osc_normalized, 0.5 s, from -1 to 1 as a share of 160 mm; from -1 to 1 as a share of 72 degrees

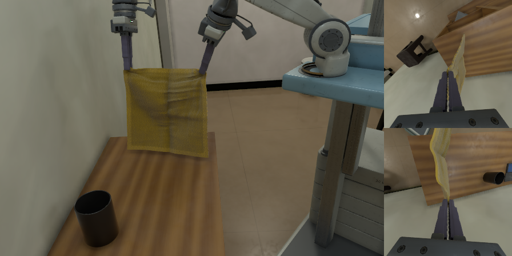R 651 -627 1117, 23 14 -96, 86 43 26, 3. L 552 -411 1115, -3 -45 -89, 92 34 -20, 3. Camera 1176 138 1363, -63 -62 -46, -67 74 -7

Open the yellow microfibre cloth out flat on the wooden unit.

[-0.002, -0.003, 0.004, 0.000, 0.000, 0.000, 0.92, -0.001, -0.003, 0.005, 0.000, 0.011, 0.005, 0.92]
